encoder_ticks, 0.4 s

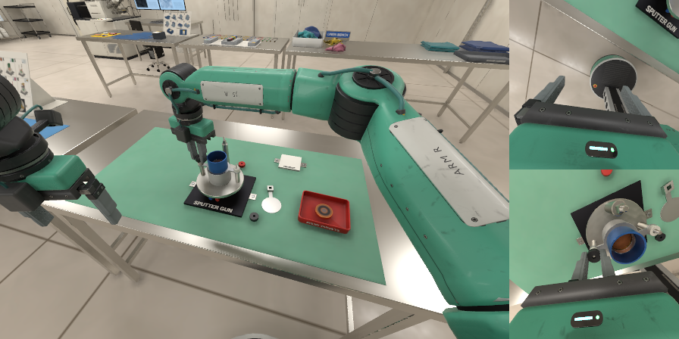R joints 103 -5 -97 67 -74 87 100, 599 149 136, 0 0 -100, -48 -88 0, 23. L joints 106 72 -76 138 116 -105 70, 347 300 207, 0 0 -100, 0 -100 0, 110. Torso joints 548. Camera 137 0 503, 74 -2 -68, -3 -100 0
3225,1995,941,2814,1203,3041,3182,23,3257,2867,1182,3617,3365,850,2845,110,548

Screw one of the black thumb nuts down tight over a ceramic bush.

3246,1989,908,2809,1235,3025,3641,0,3257,2866,1182,3617,3365,850,2846,110,548
